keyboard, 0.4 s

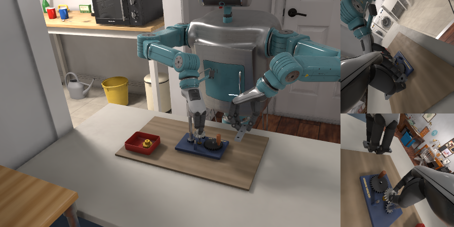R 55 532 855, 0 100 0, 12 0 -99, 4, tips 16 33 124, 16 59 125, 6 45 63. L 192 508 820, -8 99 -15, 89 0 -45, 13, tips 15 -31 124, 20 -58 126, 4 -59 125. Base. Camera 614, -4 48 88, 100 7 0

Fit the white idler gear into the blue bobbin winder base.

R> f9 x4 L> x13
